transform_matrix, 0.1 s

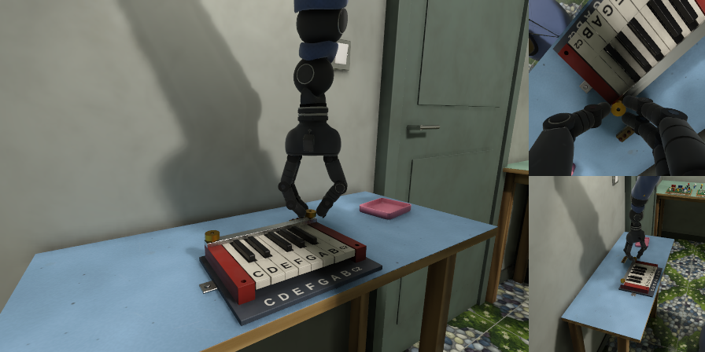R 331 -728 869, -1 0 -100, 79 -62 -1, 18, tips 0 -22 176, 15 19 177, -15 19 178. Base. Camera 608 -241 1047, -33 -92 -20, -94 34 -1
matrix: 0.617 0.787 -0.005 0.331 0.787 -0.617 0.003 -0.728 -0.001 -0.006 -1.000 0.869; gripper: 0.018; thumb: 0.000 -0.022 0.176; index: 0.015 0.019 0.177; middle: -0.015 0.019 0.178
base: 0.000 0.000 0.000

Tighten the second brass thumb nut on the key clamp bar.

matrix: 0.616 0.788 -0.005 0.331 0.788 -0.616 0.003 -0.728 0.000 -0.006 -1.000 0.869; gripper: 0.027; thumb: 0.000 -0.025 0.176; index: 0.015 0.024 0.178; middle: -0.015 0.024 0.178
